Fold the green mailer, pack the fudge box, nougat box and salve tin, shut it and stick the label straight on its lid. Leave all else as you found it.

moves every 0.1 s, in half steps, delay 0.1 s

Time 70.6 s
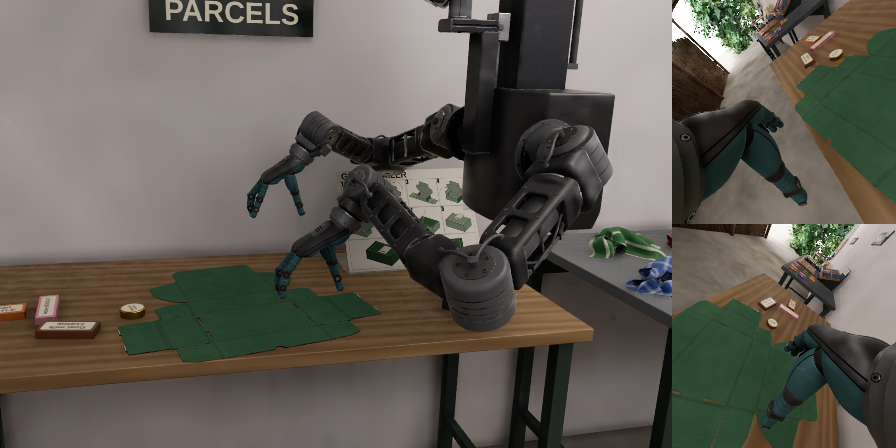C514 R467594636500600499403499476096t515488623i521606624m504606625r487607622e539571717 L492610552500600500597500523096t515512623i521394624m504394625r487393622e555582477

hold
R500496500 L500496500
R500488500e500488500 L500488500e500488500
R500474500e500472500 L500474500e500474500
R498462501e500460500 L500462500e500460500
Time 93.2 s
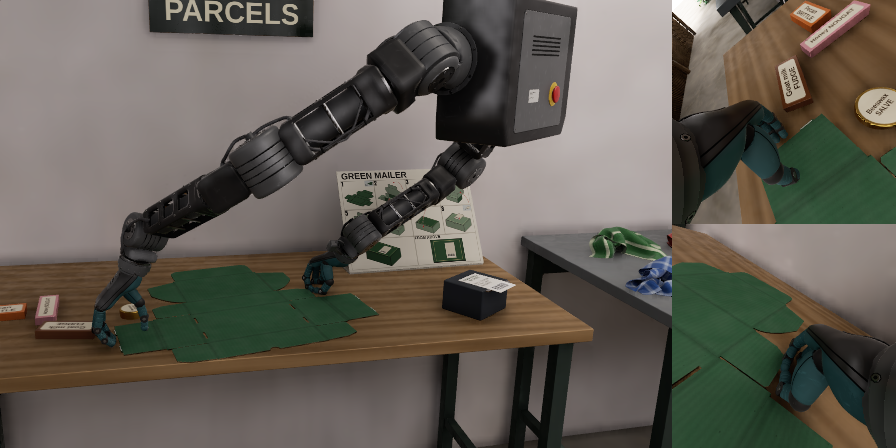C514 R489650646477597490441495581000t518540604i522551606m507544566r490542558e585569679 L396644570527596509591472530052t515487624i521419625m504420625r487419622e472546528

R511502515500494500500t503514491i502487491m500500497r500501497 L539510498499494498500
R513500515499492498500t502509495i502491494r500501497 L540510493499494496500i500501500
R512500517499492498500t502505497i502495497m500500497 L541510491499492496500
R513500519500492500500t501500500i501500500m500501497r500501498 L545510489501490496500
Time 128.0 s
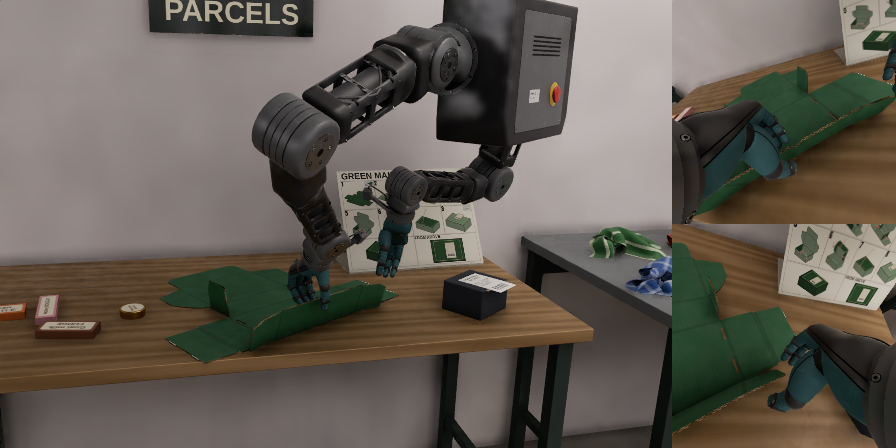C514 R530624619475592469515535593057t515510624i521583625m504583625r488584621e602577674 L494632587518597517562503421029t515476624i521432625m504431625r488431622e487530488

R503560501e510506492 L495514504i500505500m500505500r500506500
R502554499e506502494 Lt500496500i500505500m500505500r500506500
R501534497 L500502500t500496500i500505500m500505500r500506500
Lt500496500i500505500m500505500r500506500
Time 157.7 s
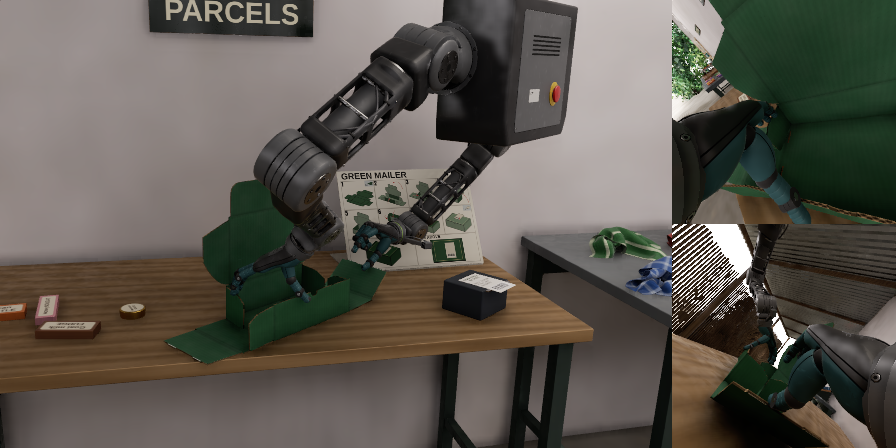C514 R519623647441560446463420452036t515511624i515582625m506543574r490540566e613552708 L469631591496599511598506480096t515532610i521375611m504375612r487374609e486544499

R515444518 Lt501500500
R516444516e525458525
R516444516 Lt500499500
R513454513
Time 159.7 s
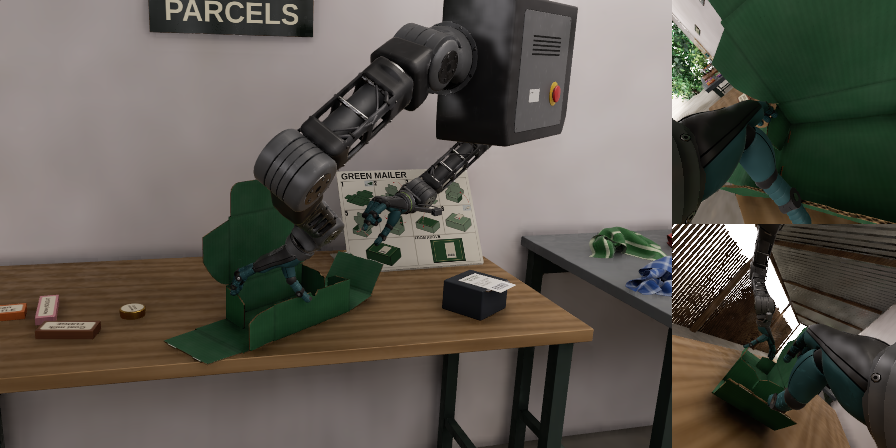C514 R526612657450575456453434442038t515510624i515583625m506543574r490540566e623535717 L469631591496599511598506480096t515534609i521375611m504374612r487374609e486544499

R517534526527502474500 Lm500505503
R513546519523502475500
R509556514522502478500
R503564508518500484500
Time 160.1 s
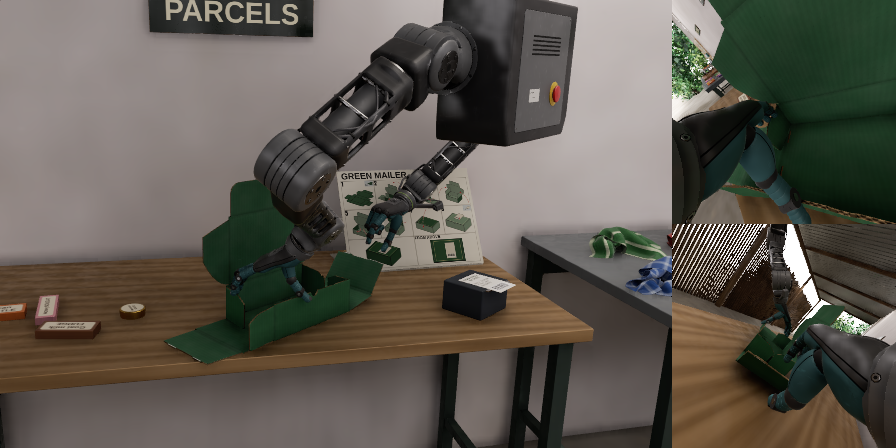C514 R530621662465589472442456432038t515510624i515583625m506543574r490540566e621529720 L469631591496599511598506480096t515534609i521375611m504374612r487374609e486544499

R499562498511500490500
R489550485
R477534474499500503500
R471520470492500507500
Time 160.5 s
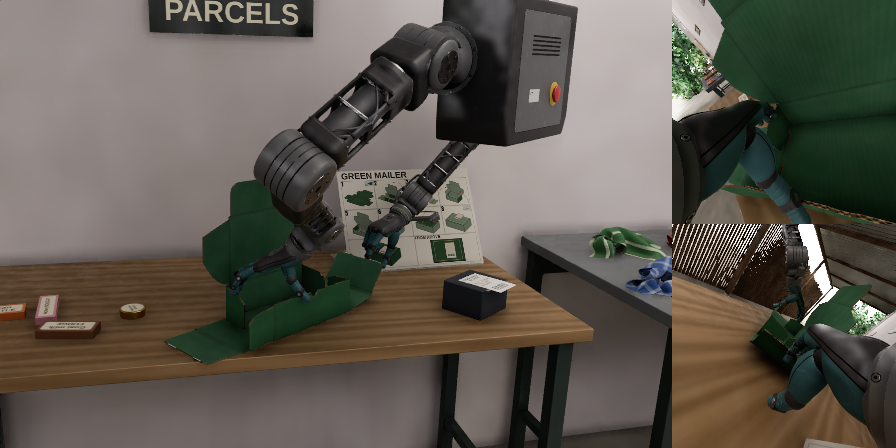C514 R528632661470593478439464429038t515510624i515583625m506543574r490540566e614533719 L469631591496599511598506480096t515534609i521375611m504374612r487374609e486544499

R472510467487498513500
R473500469481498519500 Lt500499500
R473494471476498523500 Lt500499500
R474494473475498525500 Lt500499500
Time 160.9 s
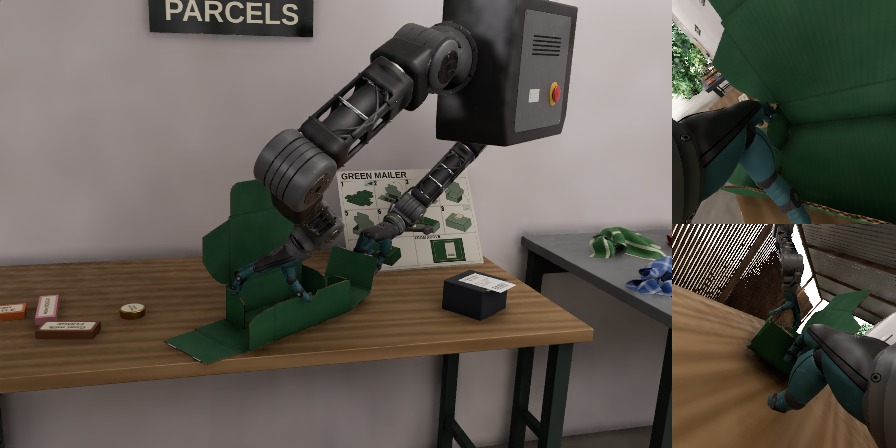C514 R522634653461586468445450433038t515510624i515583625m506543574r490540566e612542714 L469631591496599511598506480096t514534608i521375611m504374612r487374609e486544499

R472494471473498526500 Lt501500500i500501501m500503502r500504503
R473496471473498526500 Lt501496503i500503502m500502501r500506505
R474498473476498523500 Lt501495504i500504502
R484500482486498515500i501501500
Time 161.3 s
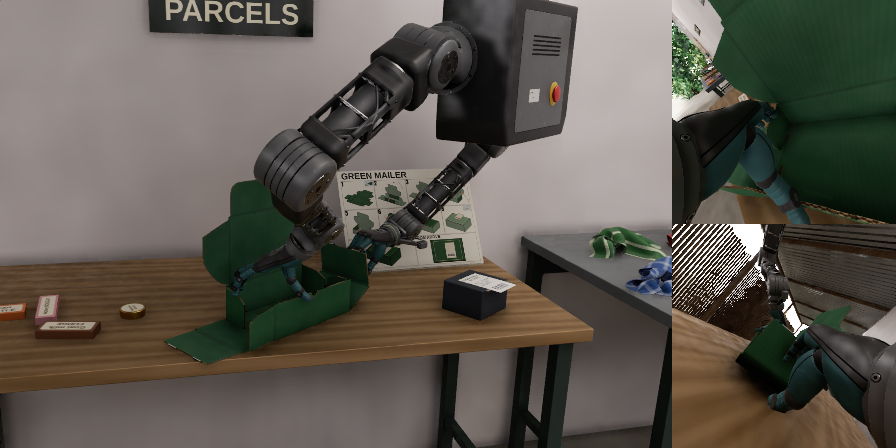C514 R516632647448570451457429444038t515510624i515583625m506543574r490540566e611552707 L469631591496599511598506480096t514534609i521377613m504374612r487378612e486544499

Lt501496503i500502501r500502501
hold
Lt500497502
Lm500504502
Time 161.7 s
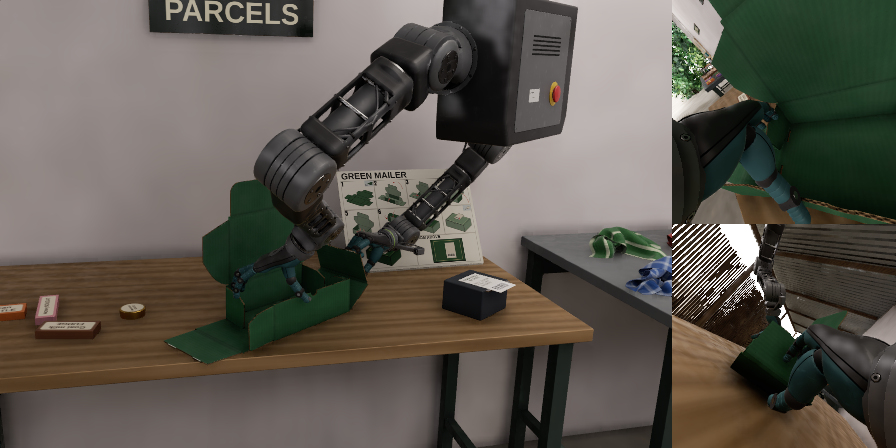C514 R514632645445566448460425447038t515510624i515584625m506543574r490540566e609556704 L470631591497599511598506480096t515531611i521379614m504373611r487381614e486544499

R499500498498500501500
R487502485493500504500 Lt500499501m500503502
R473504471490498508500t500501500i500499500
R466502461490498509500t500506500i500494500m500500499r500500499e464524474 Lt501499500i500499499
R464498461t500511500i500489500m500500497r500500497 Lt501500500
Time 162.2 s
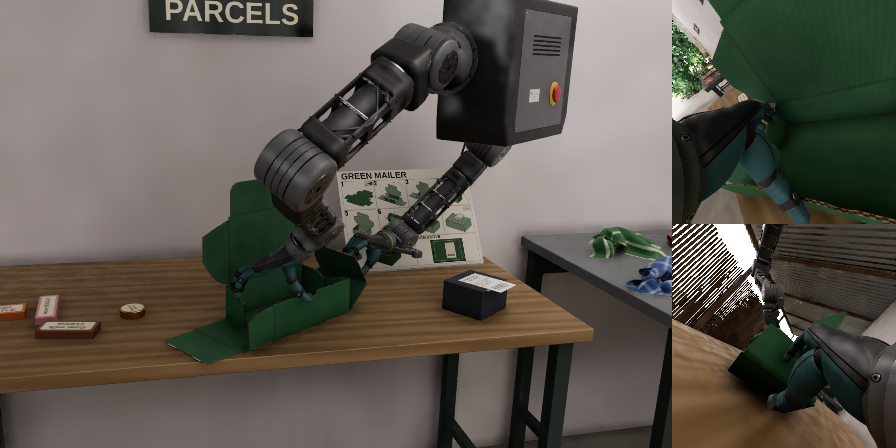C514 R512632642444562445463422450038t515510624i515584625m506543574r490540566e607559701 L470631591497599511598506480096t514531611i521379614m504373611r487381614e486544499

R467490465500500500500t501515499i501484499
R467484465506502494500t500499500i500499500m500500501r500500501 Lt500498502i500500501
R467480465511502490500t500493500i500506500 Lt500497502i500501501m500504503
R467480465516502486500i499511501
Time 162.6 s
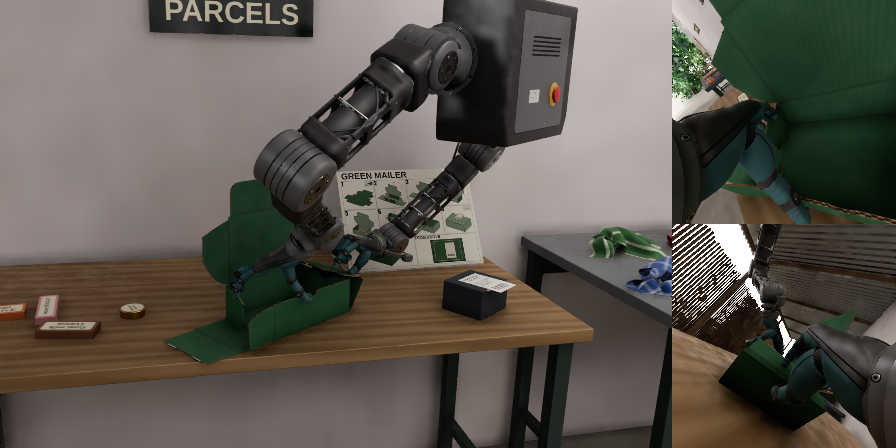C514 R505630635443561445464421451020t516522624i516572625m506543572r490540563e601561699 L469631591497599511598506480096t515531611i521378613m504373611r487381614e486544499

R468480466521502480500t500496500i500507500r500500501 Lt500498501r500501501
R468482468524502477500t500502500i499500500 Lt500499500
R478492478524502477500t500510499i500490499m500500499r500500499 Lt501500500i500499500
R487502487524502477500i501490499m500500498r500500498
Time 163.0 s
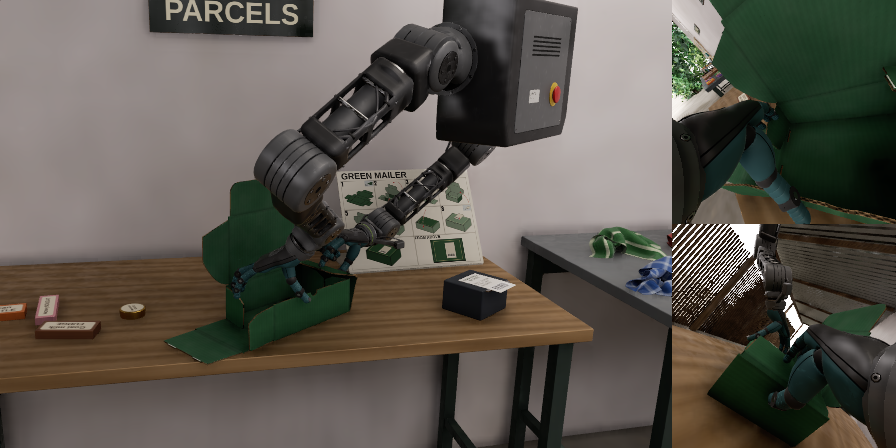C514 R499626628451575455454434441036t515512624i515583625m506543574r490540566e596556702 L470631591496599511598506480096t515531611i521379614m503372612r488381615e486544499

R496506493524504477500 Li500499499
R496506493524504477500t500507500i501494500m500500498r500500498 Lt500501500i500499499m500504502
R496508493524502477500
R494508494524502477500t501506500i500495500
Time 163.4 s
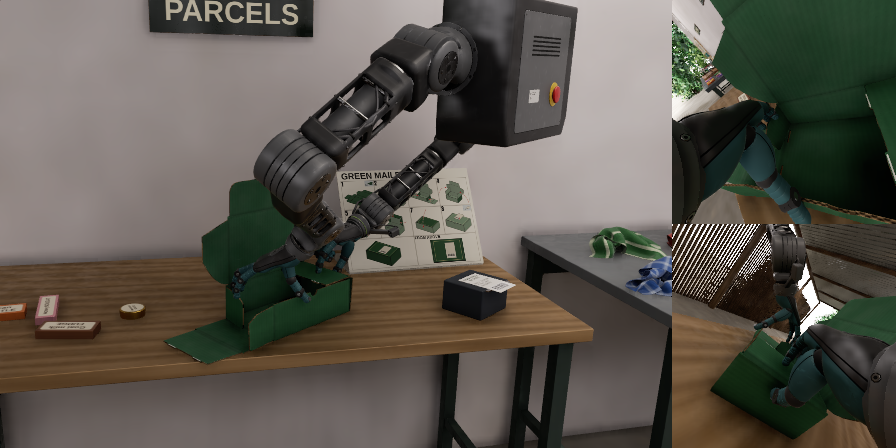C514 R497628626463588470443453432024t515519624i515575625m506543572r490540564e588549705 L469631591496599511598506480096t515532611i521378613m504372612r488382615e486544499

R494508496524502477500t501506499i500493499m500500499
R497508497524502477500
R497508499524502477500i501493499
R500508500521502480500t501504500
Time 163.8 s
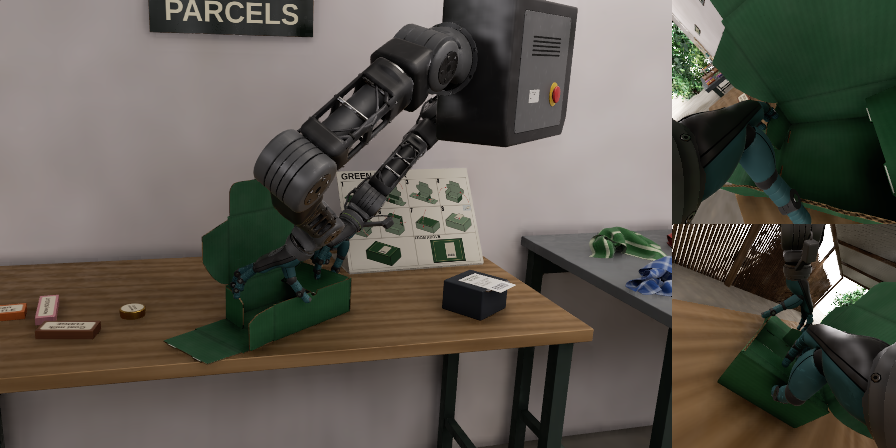C514 R497629626477596487436475427019t515523624i515572625m506543571r490540563e573537705 L469631591496599511598506480096t515533611i521378613m504373611r488382615e486544499

R500508500518502484500t501504500
R503508501515502487500t500505500
R503506503510502491500i500495499
R504504505506502494500t501505499
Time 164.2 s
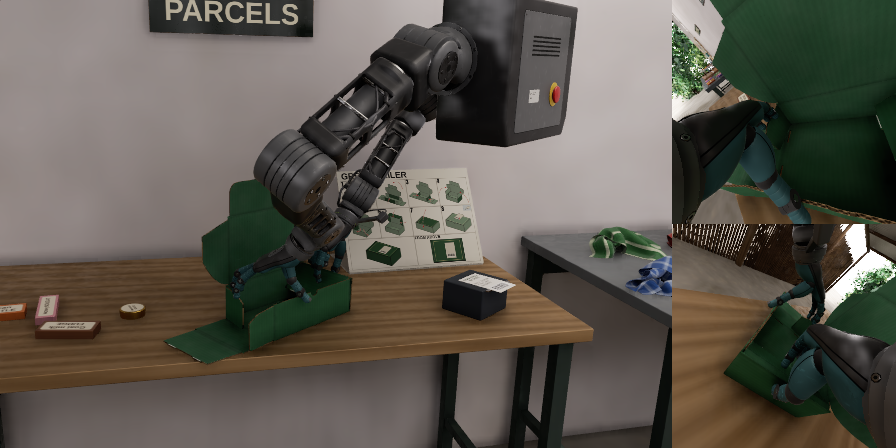C514 R497631626489599500433493426016t515525624i516570625m506543570r490540563e561527701 L469631591496599511598506480096t515533611i521378613m504373611r488382615e486544499

R504504505506500494500i500495499
R504504505507500496500i500494499e489492493
R504504505505500496500t500501500e494498496
R506504504504500494500e497500497
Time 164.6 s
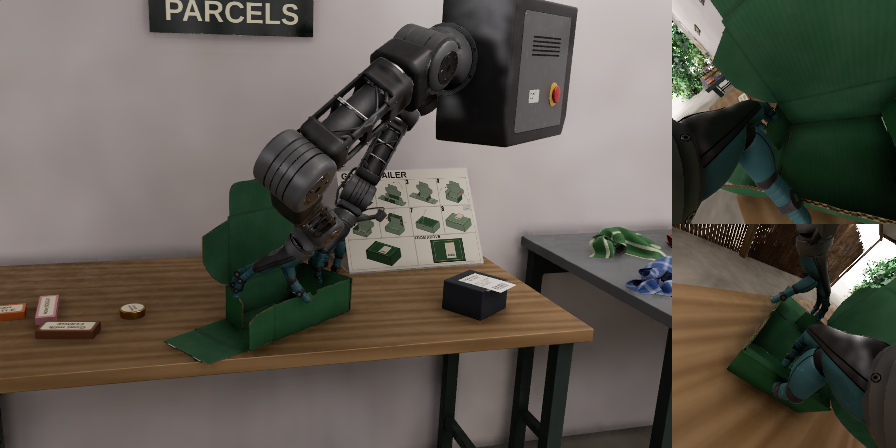C514 R498632627493600505433499426013t516528623i515570625m507543570r490540563e557524699 L469631591496599511598506480096t515533611i521378613m504373611r488382615e486544499

Ri501493499e497498497
R504502501t500503500i501495500
Lm500503502
hold
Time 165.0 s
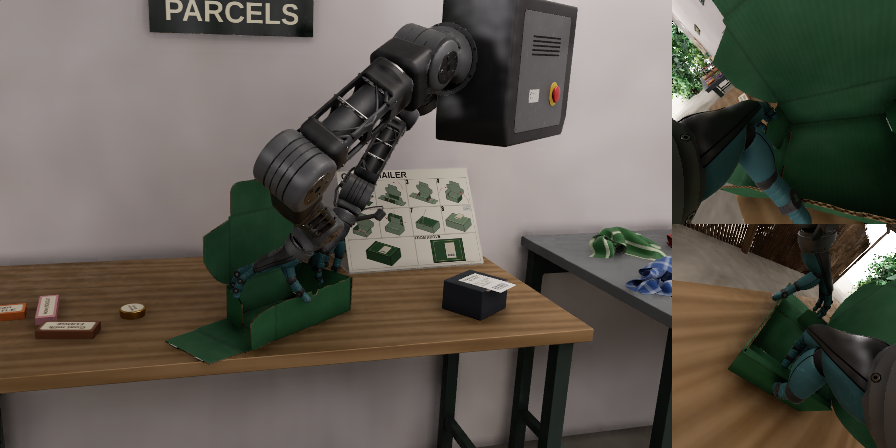C514 R498632628495600507433502426013t515528624i515569625m507543570r490540563e557524698 L469631591496599511598506480096t515533611i521378613m504373611r487382615e486544499

hold
hold
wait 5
L505494496
L508480493
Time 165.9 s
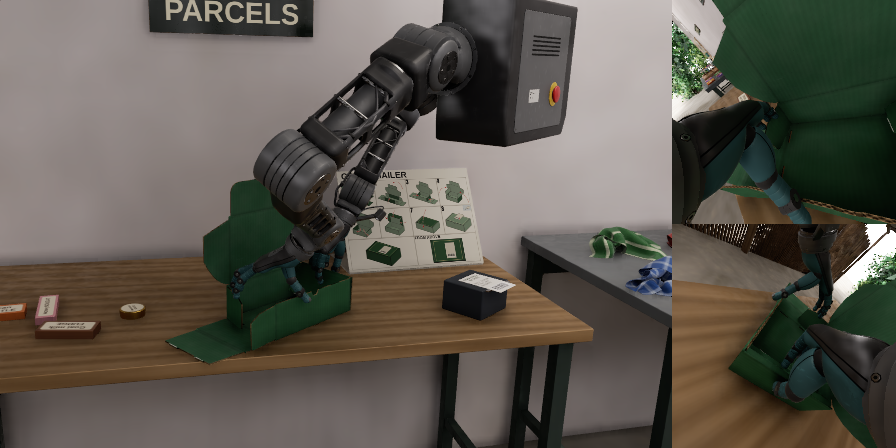C514 R498632628495600507433502426012t515529624i515569625m507543570r490540563e557524698 L469631591496599511598506480096t515533611i521378613m504373611r487382615e486544499

R502502499500500500500t501504499i501493499 L501460485i500497498m500501500r500492494
L491446478
Rt501505499 L485438473
Rt500506499i500492499 L485440475r500498498
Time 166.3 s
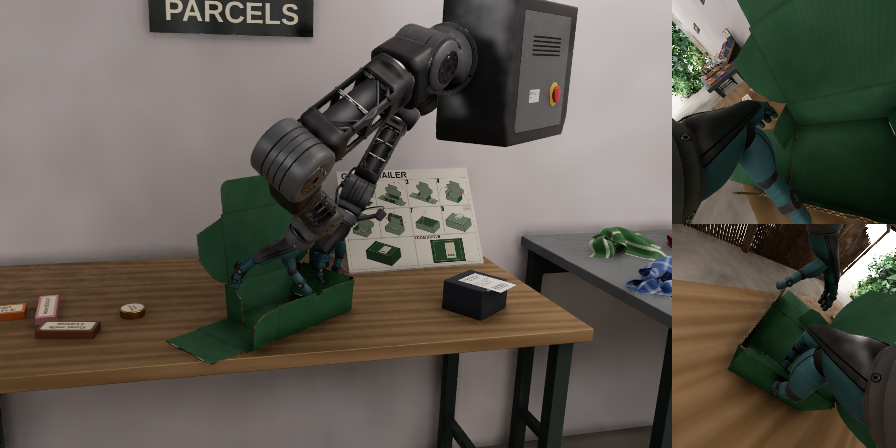C514 R498632628495600507433502426011t516529624i516568625m507543570r490540563e557524698 L469624588498599511598505480096t515532611i521376612m504375612r487376611e485538495

R502502499t500508498i500491498 L491462484
Rt501509498i501490498r500501499
Rt501511497i501489497m500500499
Rt502512497i502488497 L501500502
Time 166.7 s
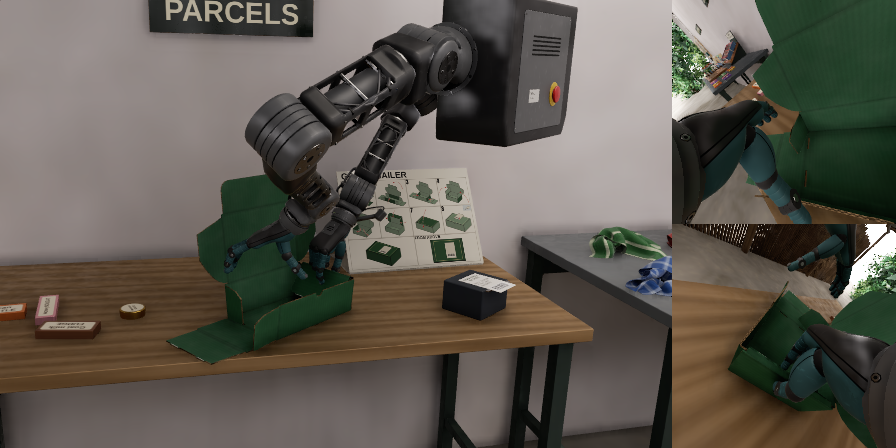C514 R499632628495600507433502426010t515530624i515567625m507543570r490541563e557524699 L467616585498599511598504480096t515532611i521375611m504374612r487374609e484531491

Rt502512497i502487497r500500499
Rt502513496i502488496m500500499
Rt502514496i502487496r500500499 L501500502
Rt501515496i501486496r500500499 L501502502
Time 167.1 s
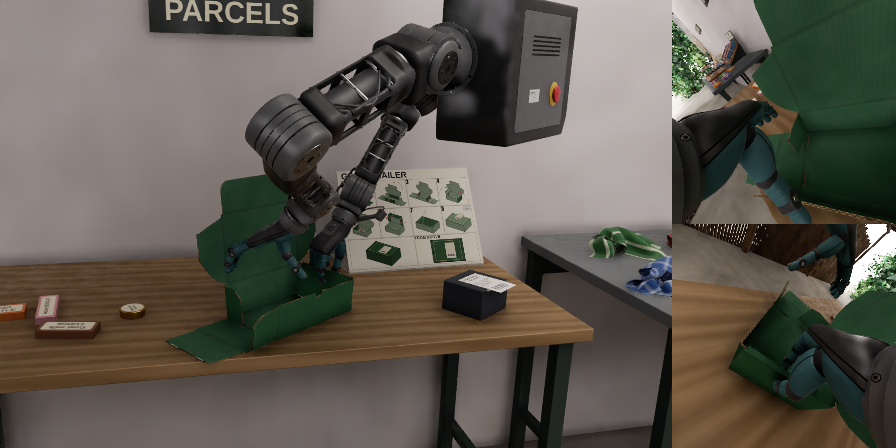C514 R499632628495600507433502426005t516532623i516563625m507543569r490541562e557524699 L467616585498599511598504480096t515532611i521375611m504374612r487374609e484531491

Rt501515496i502486496m500501499
Rt501515495i502485495r500500499
Rt502516495i503482494
Rt502516494i503481493m500500499
